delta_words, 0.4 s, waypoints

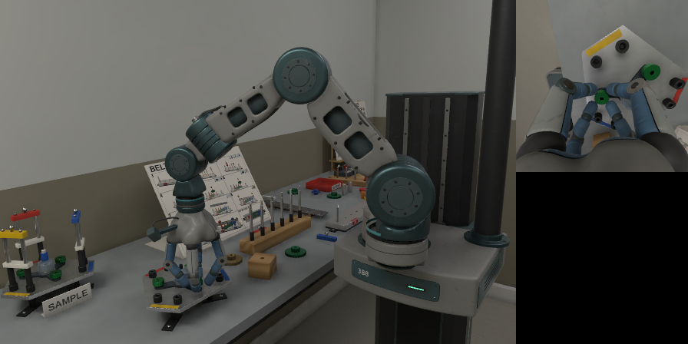R -149 410 804, 0 100 0, -7 0 100, 28, tips 0 -24 158, 24 0 158, 0 23 157, -25 0 158. Base. Camera 492, -1 22 98, 100 4 0

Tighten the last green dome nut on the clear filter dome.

R left 1 up 15 open 1t500500500i500500500m500501500r501500499 B500500500
